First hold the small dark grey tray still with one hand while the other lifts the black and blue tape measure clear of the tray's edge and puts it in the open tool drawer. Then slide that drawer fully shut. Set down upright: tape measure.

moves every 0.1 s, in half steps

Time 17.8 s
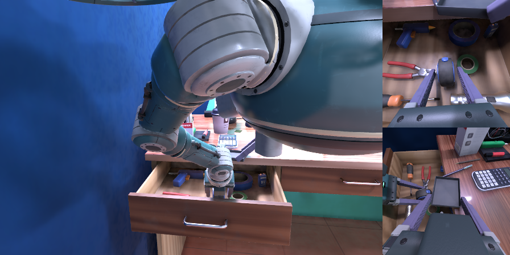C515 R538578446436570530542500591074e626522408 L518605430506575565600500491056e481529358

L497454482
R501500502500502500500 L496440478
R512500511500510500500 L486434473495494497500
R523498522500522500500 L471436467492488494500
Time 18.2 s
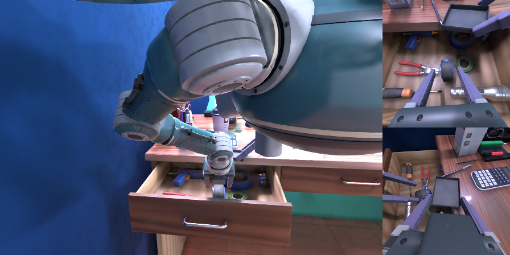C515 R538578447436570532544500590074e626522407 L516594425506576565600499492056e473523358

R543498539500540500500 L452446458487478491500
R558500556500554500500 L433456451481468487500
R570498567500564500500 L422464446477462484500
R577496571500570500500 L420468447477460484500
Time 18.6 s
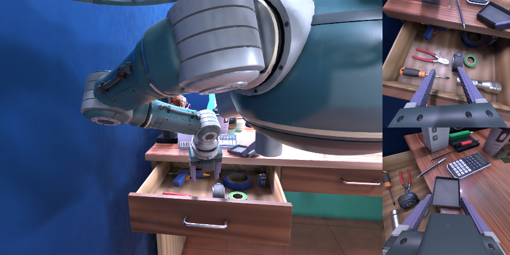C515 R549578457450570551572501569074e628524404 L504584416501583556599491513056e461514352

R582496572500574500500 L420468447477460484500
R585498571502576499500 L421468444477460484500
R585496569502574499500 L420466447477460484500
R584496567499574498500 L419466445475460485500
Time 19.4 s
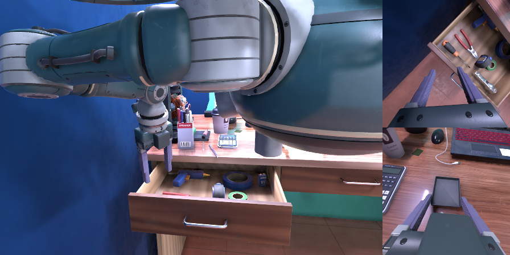C515 R580577482510571570599501485074e616538403 L474571395498596527575484564056e447501332

R506518515 L478490483493488496500
R501514504
hold
R501506498500500500500
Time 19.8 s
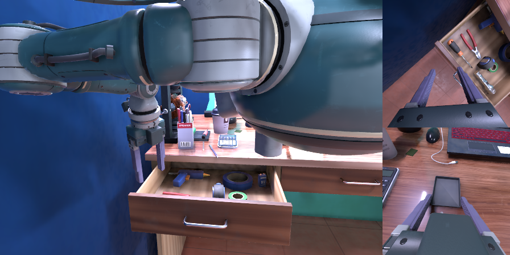C515 R581580484512570570598500482074e614539404 L471569393498597524571484569056e446500330

hold
hold
R500502500498500499510
hold
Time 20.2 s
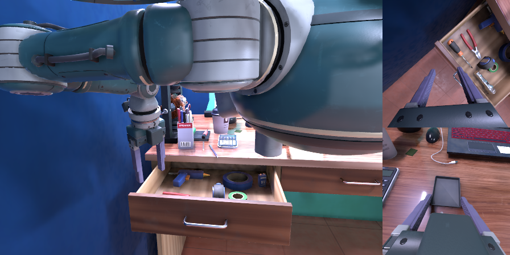C515 R581580484513570570598500482074e614539404 L471569393498597524571484569056e446500330

hold
hold
hold
hold
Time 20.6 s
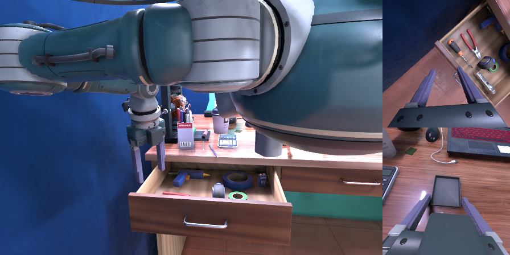C515 R581580484513571570598500482080e613539404 L471569393498597524571484569056e446500330

hold
R497490488
R495476474
R480472454492500502500e508494500
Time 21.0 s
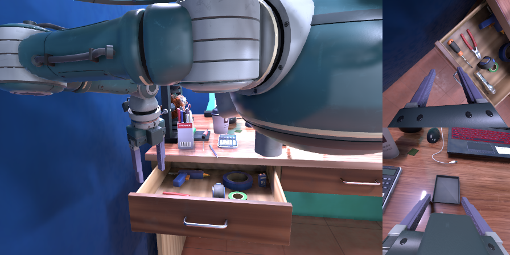C515 R580577480513571569598500482080e615538403 L471569393498597524571484569056e446500330

R462478434484500503500e493500506
R439490420472500504500
R424502412464500506500
R415506408461500507500
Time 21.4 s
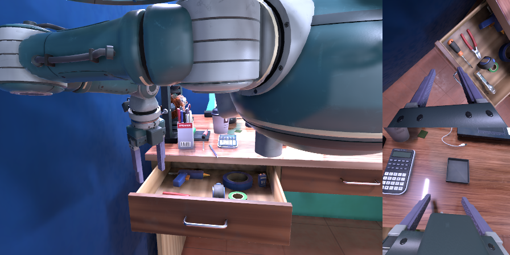C515 R567575464510583554598500482080e610540405 L471569393498597524571484569056e446500330

R413508405459500508500
R411506403461500507500e425512514
R412506405464500506500e448484536 L500500500499500498500
R415506404470500505500e465464550
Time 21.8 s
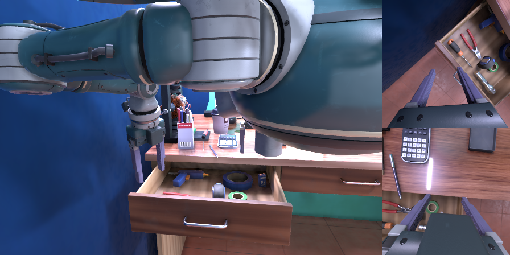C515 R549577444505595531598500482080e596542409 L471569393498597524571484569056e446500330

R424508404474500504500e464464546
R427508403478500504500e453474531
R424508399480500504500e442484517
R427508401486500502500e433490507
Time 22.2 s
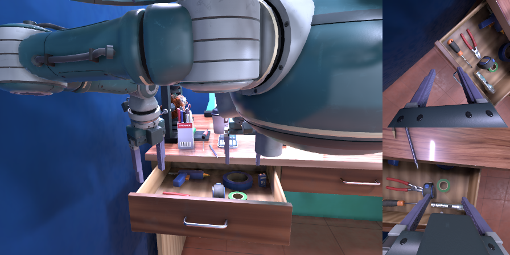C515 R534578425504598519598500482080e586537416 L471569393499597524571484569056e446500330

R427508403490500503500e429494498
R429508402e422498490
R429508400494500502500e418496483
R429508400494500502500e415488479
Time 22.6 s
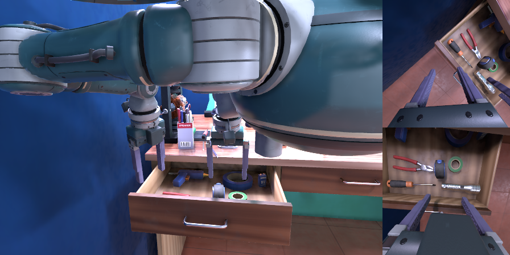C515 R520580405503599515598499482080e570536414 L471569393499597524571484569056e446500330

R427508403494500502500e416478477
R435520413e424474476
R445534427496500501500e438478474
R466552456e470498477
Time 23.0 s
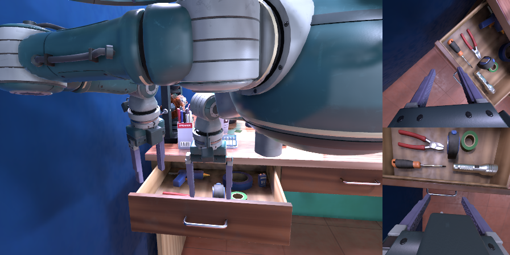C515 R507585388503599513598499482080e554531409 L471569393498597524571484569056e446500330

R485566486e497514484
R498564509
R504546522
R504526528
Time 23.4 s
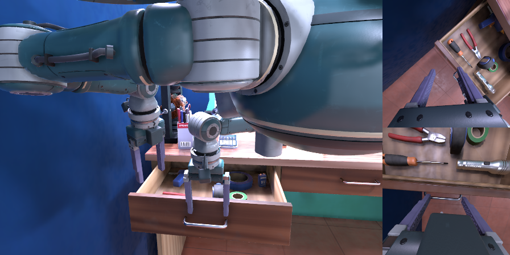C515 R507596390503599513598499482080e554534406 L471569393499597524571484569056e446500330

R505510530
R506502542510500499500
R510500562522500498500
R515498585532500495500 L499500504
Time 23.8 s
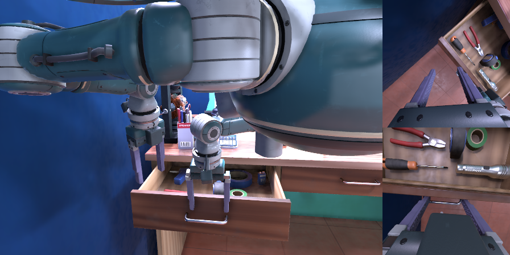C515 R508597398504598520598500483080e556533409 L471569392499597524571484569056e446500330

R517498601538500493500
R518498605539500493500
R518496603538500495500
R518496603538500495500
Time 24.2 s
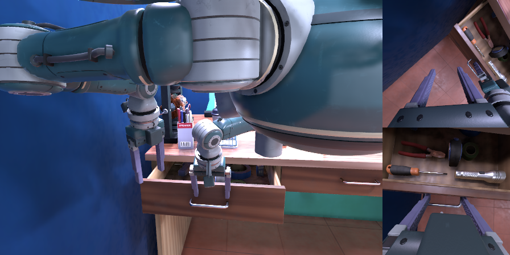C515 R511597417507589544598500483080e557531411 L471569392499597524571484569056e446500330

R518496603538500493500e498488509
R518496603538500493500
R517494601538500493500
R518494595536500494500
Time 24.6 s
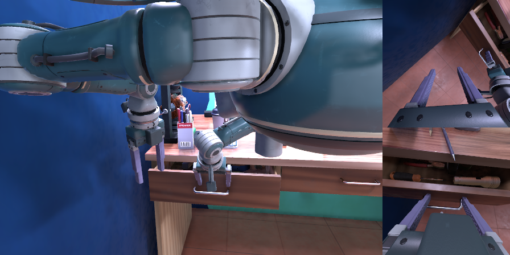C515 R515597436511575565598500483080e557530412 L471569392499597524571484569056e446500330

R515494587534500494500
R514494575528500496500
R511494566524500495500
R510496553520500496500
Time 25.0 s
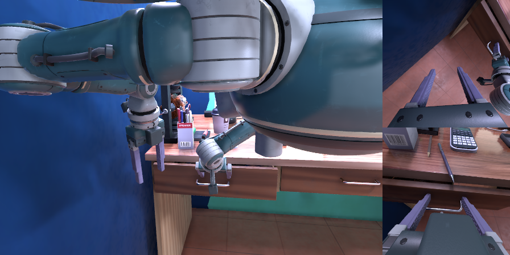C515 R517597449514562577598500483079e557531411 L471569392499597524571484569056e446500330

R508496541518500497500
R504496528
hold
hold
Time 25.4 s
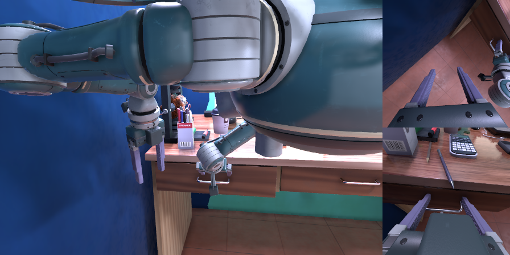C515 R518597452514558580598500483080e556532409 L471569392499597524571484569056e446500330

hold
hold
hold
L499500504
L500500506
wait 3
R501496510
R502496514504502501500
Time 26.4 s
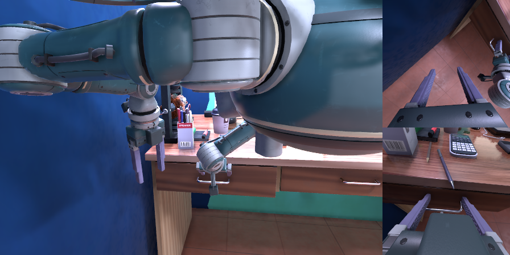C515 R518597452514558580598500483080e556532409 L471570393499597524571484569056e447500330

R503494518
R503494518
R504492520
R504492520
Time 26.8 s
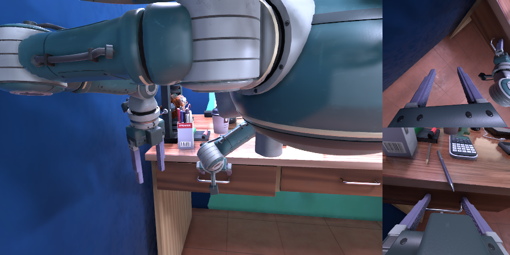C515 R518597454514558580598500483080e556532410 L471570393499597524571484569056e447500330

R504492520
R505492524
R505492526 L500498506
R500496508502500499500
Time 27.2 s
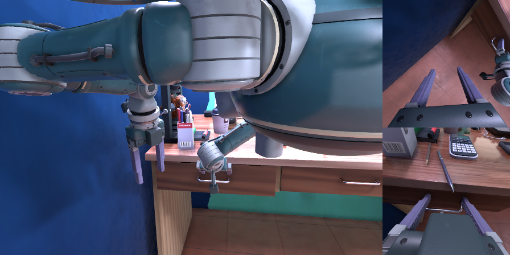C515 R518597454514558580598500483080e556531410 L471570392499597524571484569056e447500330

hold
hold
hold
hold
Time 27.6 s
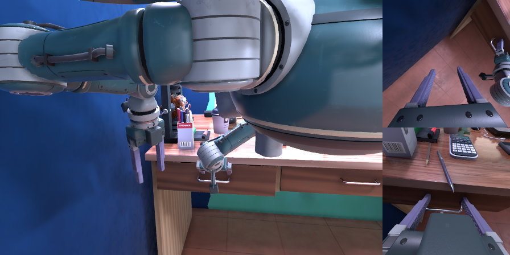C515 R518597454514558580598500483080e556532410 L471569393499597524571484569056e446500330

hold
R500490494504502501500
R497484476
R491482448502500499500 L501500502
R488480431
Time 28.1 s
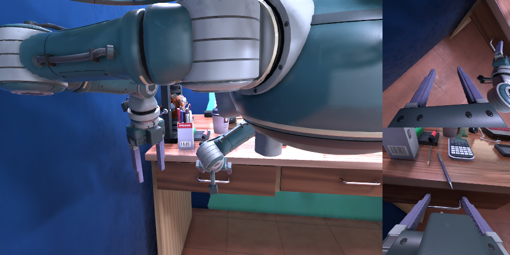C515 R517594449515557581598500482080e556532409 L471569393499597524571484569056e447500330

R487478427
R486480431
R490484445
R493488462
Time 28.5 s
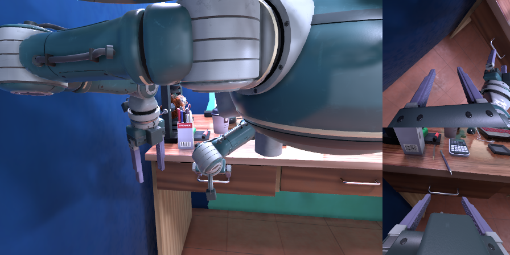C515 R515590435514557581598500482080e553533406 L471569393499597524571484569056e447500330

R498492480
R500498494
hold
hold
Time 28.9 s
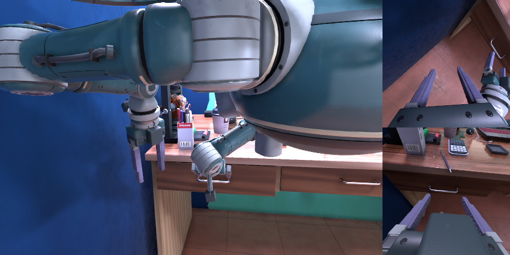C515 R514589433515556581598500482080e552533405 L471569393499597524571484569056e447500330

R503486510494496500460
R506468521484490501460e526468553
R511448536475486501460
R514440548469482501500
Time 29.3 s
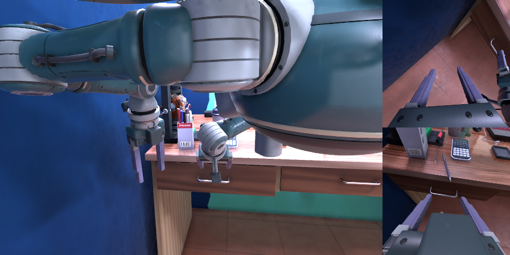C515 R516582438508567574599499490069e557528414 L471569393499597524571484569056e446500330

R514446561462480499460
R512458569462478499500
R509476574465480500500
R508490575467480501500
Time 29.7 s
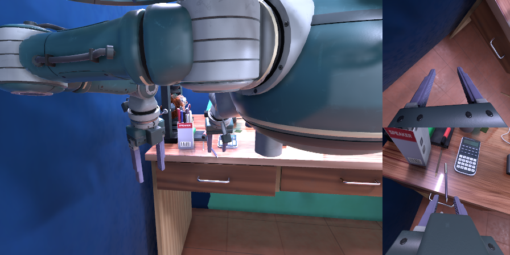C515 R518574452499584554600498505034e572517426 L471569393499597524571484569056e446500330

R504496563473484502500
R503498545482488501500
R500500523
R500500508498498501500
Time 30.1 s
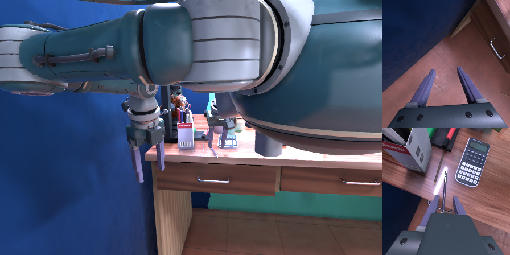C515 R519574460494590544599500513034e577513428 L471569393499597524571484569056e447500330

hold
hold
R502512501
R504522501
R504528501
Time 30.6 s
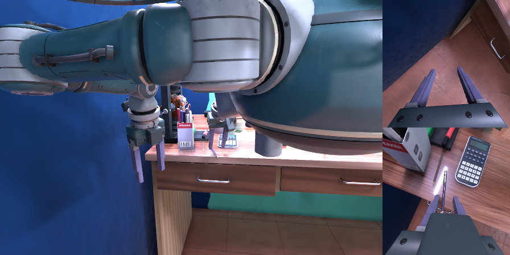C515 R519576460494590544599500513034e577514427 L471569393499597524571484569056e447500330

R504524501
R511516501500494500500e511496503
R516506504500490500500e524490505
R521500506500486500500e526496505
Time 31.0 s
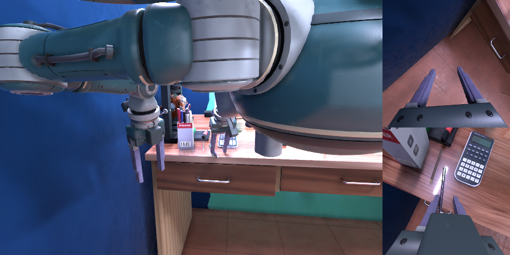C515 R521580461493590544599500516034e580514428 L471569393499597524571484569056e447500330

R521500506499482498500
R519500507499476498500
R519500509500474500500
R517500509500474500500
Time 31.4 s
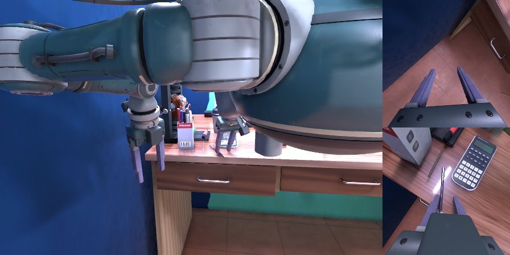C515 R525580462487590542595499532034e587514428 L471569393499597524571484569056e447500330

R517500509500476500500
R515500510500476500500
R514500511499478498500
R508498506499482498500
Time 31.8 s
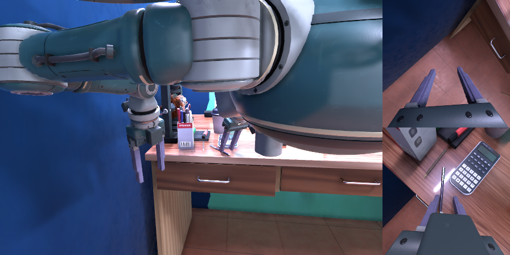C515 R529580464480590539588499547034e593513428 L471569393499597524571484569056e447500330

R501494502500488500500
R497480497
R495464491
R502458470
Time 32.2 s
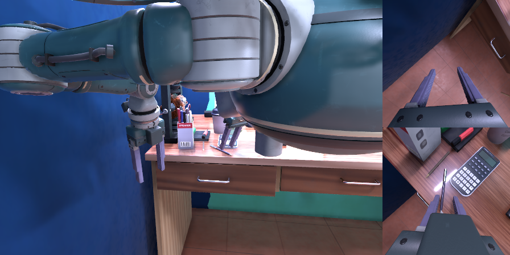C515 R528576464478590538585499552034e595511428 L471569393499597524571484569056e447500330

R509460447
R518472428
R520480421e524488497
R519488430
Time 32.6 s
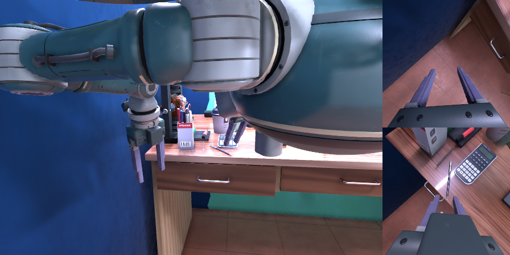C515 R531569451478590538585499552034e600508428 L471569393499597524571484569056e447500330

R514492450
R509498472
hold
hold
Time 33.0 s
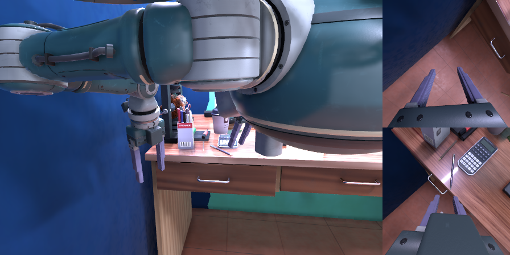C515 R533568444478590538585499552034e601508427 L471569393499597524571484569056e447500330

hold
hold
hold
hold
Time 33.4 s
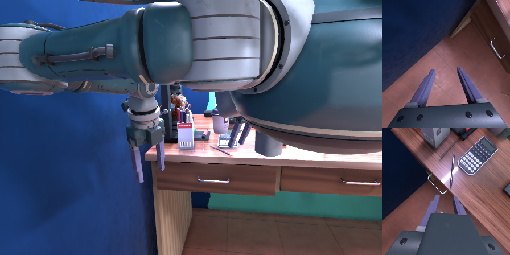C515 R533568444478590538585499552034e601508427 L471569393499597524571484569056e447500330

hold
hold
hold
hold
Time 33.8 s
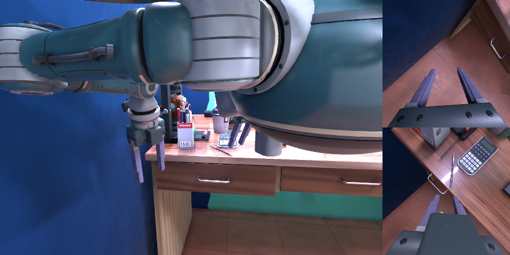C515 R533568444478590538585499552034e601508427 L471569393499597524571484569056e447500330

done
